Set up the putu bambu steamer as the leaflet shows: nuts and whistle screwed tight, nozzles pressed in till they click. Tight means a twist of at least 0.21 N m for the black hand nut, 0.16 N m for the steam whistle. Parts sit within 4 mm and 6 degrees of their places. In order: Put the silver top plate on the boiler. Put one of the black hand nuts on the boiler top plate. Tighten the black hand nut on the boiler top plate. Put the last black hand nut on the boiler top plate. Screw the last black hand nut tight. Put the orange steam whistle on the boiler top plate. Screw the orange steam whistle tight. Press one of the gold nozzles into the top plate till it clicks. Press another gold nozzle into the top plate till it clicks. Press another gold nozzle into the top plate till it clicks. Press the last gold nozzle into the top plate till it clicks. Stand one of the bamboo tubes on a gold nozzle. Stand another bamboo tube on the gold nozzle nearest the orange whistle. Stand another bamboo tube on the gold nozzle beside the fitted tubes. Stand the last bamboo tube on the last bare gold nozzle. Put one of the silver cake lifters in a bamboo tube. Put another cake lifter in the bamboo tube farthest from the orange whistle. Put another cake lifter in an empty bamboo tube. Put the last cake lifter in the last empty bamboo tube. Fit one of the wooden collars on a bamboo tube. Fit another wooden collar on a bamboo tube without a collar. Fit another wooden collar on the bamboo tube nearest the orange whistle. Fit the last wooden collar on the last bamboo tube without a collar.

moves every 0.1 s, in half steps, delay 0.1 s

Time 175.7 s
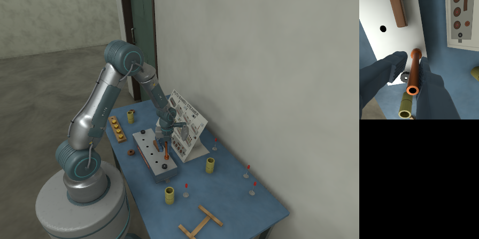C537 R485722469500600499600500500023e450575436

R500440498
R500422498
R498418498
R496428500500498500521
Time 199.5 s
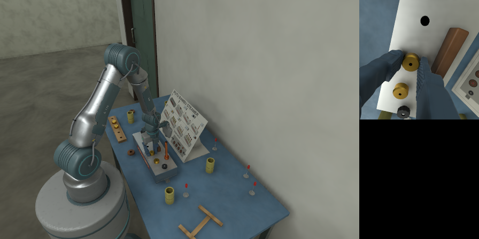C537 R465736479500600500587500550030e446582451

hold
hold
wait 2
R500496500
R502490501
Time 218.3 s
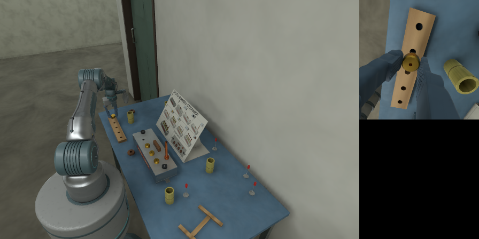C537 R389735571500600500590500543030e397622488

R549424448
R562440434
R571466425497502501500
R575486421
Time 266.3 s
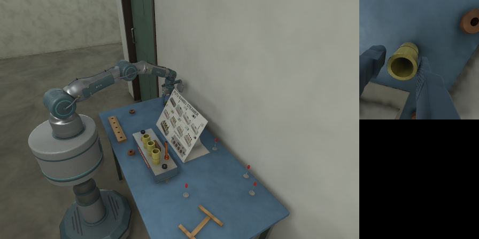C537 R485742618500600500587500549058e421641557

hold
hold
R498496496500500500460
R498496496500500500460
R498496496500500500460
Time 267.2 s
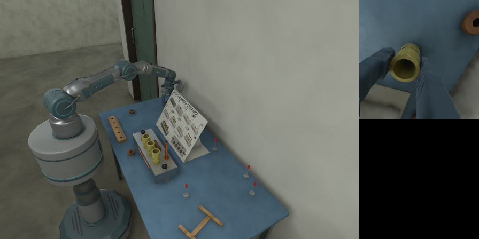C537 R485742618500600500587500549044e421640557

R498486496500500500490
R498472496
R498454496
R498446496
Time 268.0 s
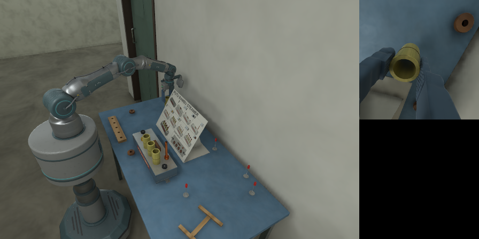C537 R485731618500600499587500549043e420633556

hold
hold
R493482492
R487466483
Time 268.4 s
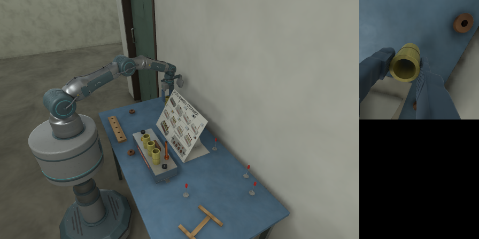C537 R484731618500600499587501549043e420633556

R477442468
R465428453
R456422440
R451426433
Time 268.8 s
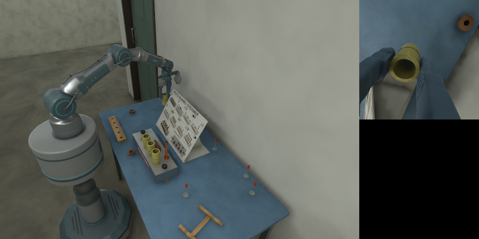C537 R479719611501600500587499549043e417616552

R453430429
R455434426499500502500
R453444416
R452456411
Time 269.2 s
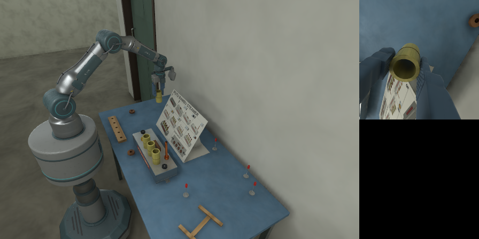C537 R469705596501600500587499549043e408594542

R453474404
R457488402
R461496399
R463498396
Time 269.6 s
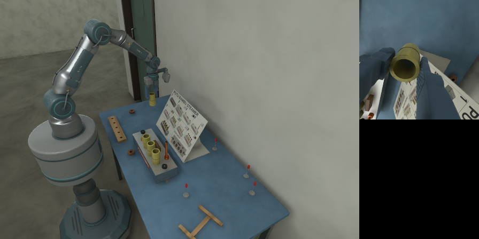C537 R459701576500600501587499549043e401579529

R465498395
R471498394
R477498395
R480498394
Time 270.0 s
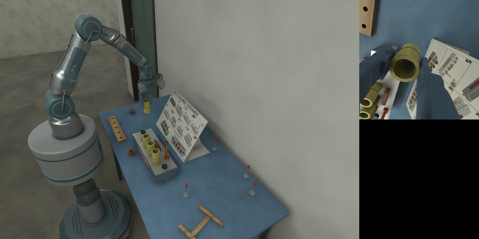C537 R453701554500600501587500549043e395570518

R485504393498498499500
R490510393
R493526397
R496540403
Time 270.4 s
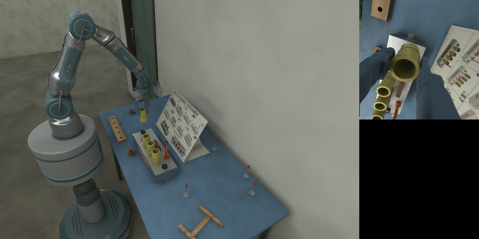C537 R450702531501600501586499550043e392566507

R499552414497500501500
R500554428
R501542450
R502526469
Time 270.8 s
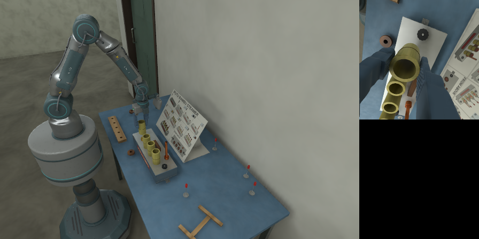C537 R450714514500600501587500550043e399568501

R499510486
R498502496
hold
hold
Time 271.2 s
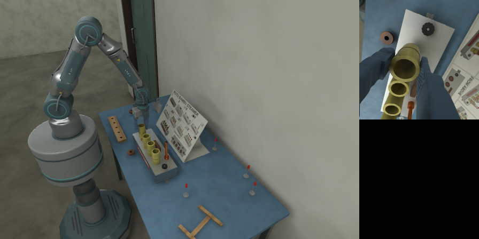C537 R450716511500600500586500550043e402570500

hold
hold
hold
R498498503
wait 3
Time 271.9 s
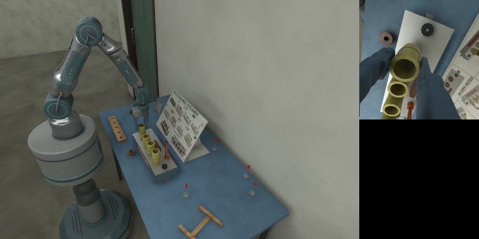C537 R450716512500600500586500550043e402570500

R498500499
R498502499
R498508499
R497510501
R497508501
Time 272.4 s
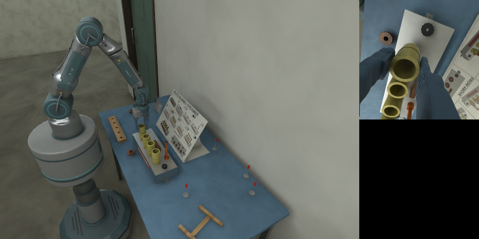C537 R450717512500600500586500550043e403570500

R497504501
R498506499
R498508499
R498512499
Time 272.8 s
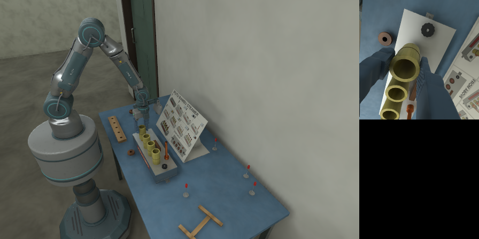C537 R450719512500600500586500550043e405571501

R497514501
R497516501
R497514501
hold
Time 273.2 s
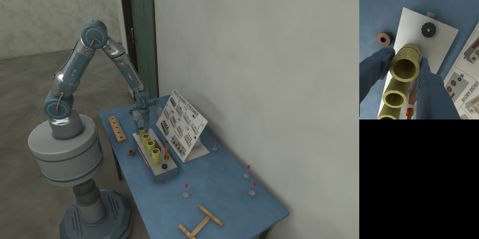C537 R450723512500600500586500550043e407573501

hold
R498500499500500500510
R498500499500500500508
hold
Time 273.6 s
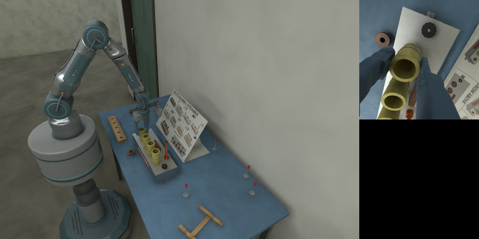C537 R450724512500600500586500550043e408574501

hold
hold
R499494502
R501486503
R501474503
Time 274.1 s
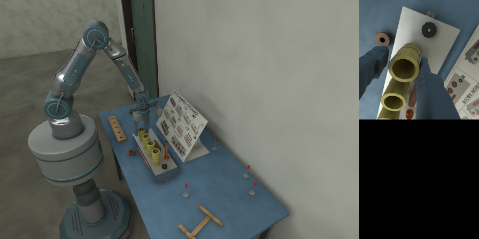C537 R450724512500600500586500550052e408574501

R499462502
R500440500
R501420494500500500475
R509414480
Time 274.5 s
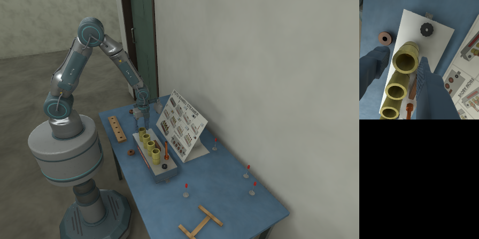C537 R451716512500600500586500550052e402570500

R524422463
R539448441
R551474423
R558492411
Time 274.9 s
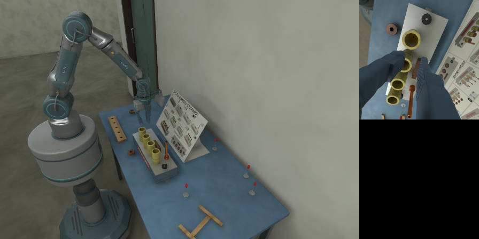C537 R456700505500600500586500550027e393564494

R563496407
R561498406
R561498406
R561500406
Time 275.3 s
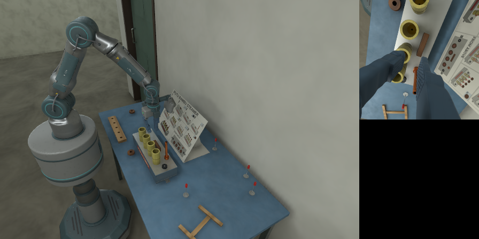C537 R469699485499600501586500550027e401568486

R561500406
R561500406
R560500408
R559510410498498499500
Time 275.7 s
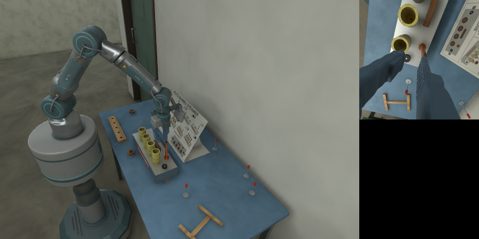C537 R483699465499600501586500550027e410575477

R560524412
R557542415
R554554420
R550560423
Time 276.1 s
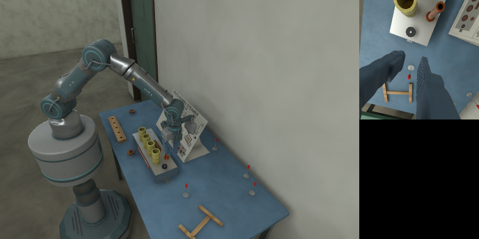C537 R496705446499600501586501551027e420586467

R549562425
R546562430
R542560437
R532544454
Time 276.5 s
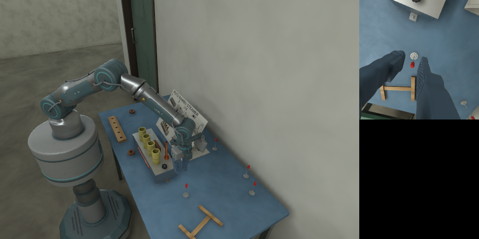C537 R507718430499600501586501551027e431604457

R519528472
R508510491
R501502498
hold
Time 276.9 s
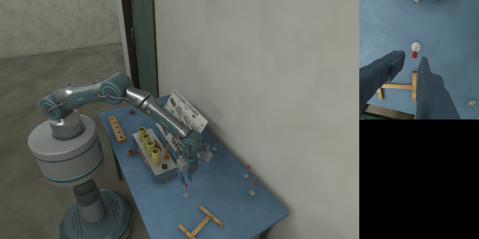C537 R513725422499600501586501551027e435614453

hold
R495498501
R495500501
R495510501
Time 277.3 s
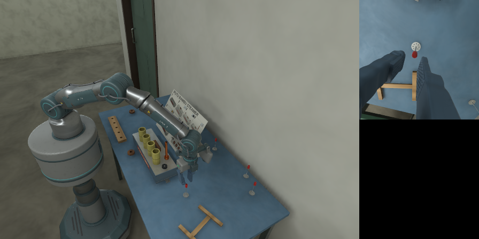C537 R512726422499600500586500551027e435614453

R495524501
R496536500
R496540500
R497532501
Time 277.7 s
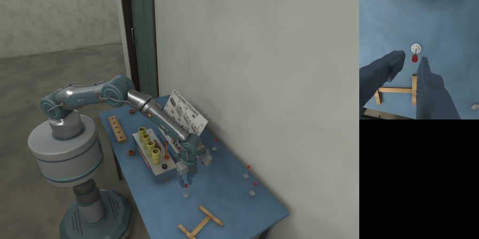C537 R512732422499600500586500551027e436616452

R497520501
R494508499
R490504497
R494500499
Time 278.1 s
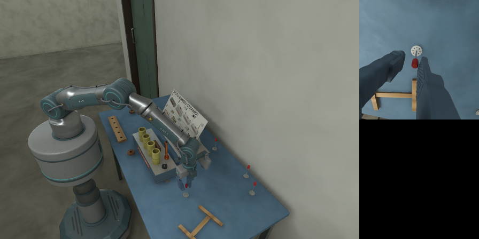C537 R511737422499600500586500551027e437620452

hold
R496498502498500499474
hold
R497496501
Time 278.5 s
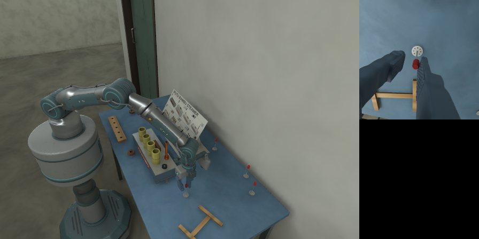C537 R511737422500600500586500551027e437619451

hold
hold
hold
hold
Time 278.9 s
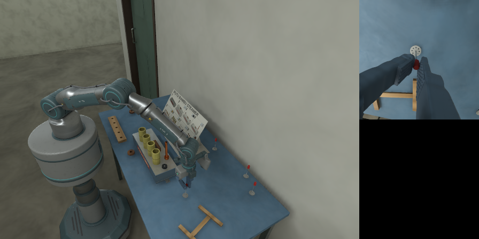C537 R511737422500600500586500551010e437619452

R497490501
R497478501
R497460501
R497448501
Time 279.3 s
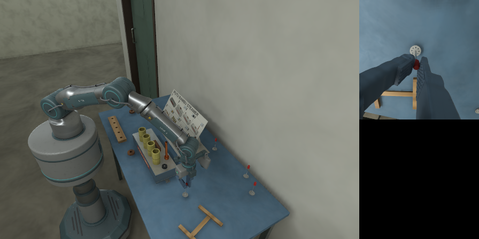C537 R511735422500600500586500551010e436618452

R496452502
R496464502
R497480501
hold
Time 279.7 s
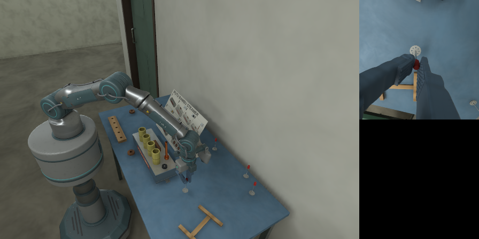C537 R511726422500600499586500551010e434613453

hold
R497496501
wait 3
R496494502
hold
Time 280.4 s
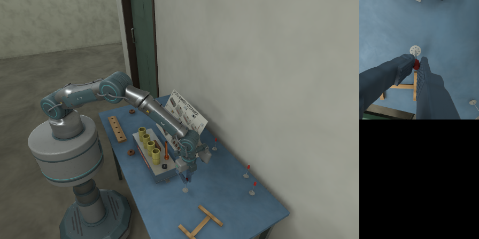C537 R511726422500600500586500551010e434613453

hold
hold
R491482504
R481464509
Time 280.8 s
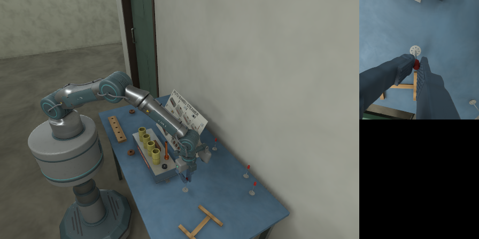C537 R511725422500600500586500551010e434612453

R463438523
R447422534
R437416544502498501500
R430420552
